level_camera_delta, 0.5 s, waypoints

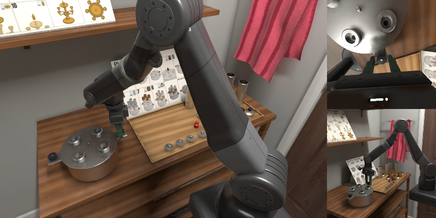R -181 581 582, 0 100 0, -22 0 98, 39. Base. Camera 703, 0 63 78, 100 1 0

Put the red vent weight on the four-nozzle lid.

R502488501500501500500 B500500500
